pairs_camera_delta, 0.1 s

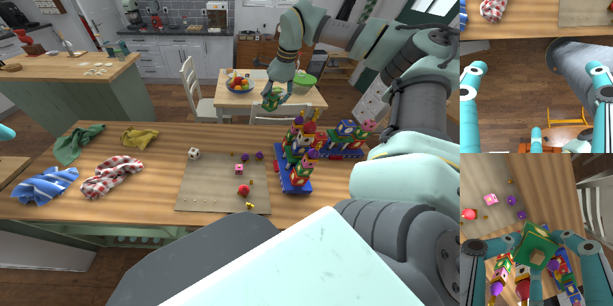R 168 -218 606, -4 53 85, 80 -50 35, 49, tips 0 -32 145, 28 16 149, -29 16 149. L -384 -1 183, 0 65 76, 90 -33 28, 142, tips 0 82 147, 71 -41 147, -71 -41 147. Base. Head -26 49. Camera 671, 0 -65 -76

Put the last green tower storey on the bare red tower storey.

R: position x=+54 y=-26 z=-19 rotation rx=-0.1 ry=+3.9 rz=+3.9 grip=-14 thumb thumb_x=+0 thumb_y=+6 thumb_z=-2 index index_x=-12 index_y=-5 index_z=-3 middle middle_x=+12 middle_y=-5 middle_z=-3 | L: position x=+0 y=+0 z=+0 | base forward=+0 left=+0 turn_left=+0.0 | head pan=+0.1 tilt=+0.0
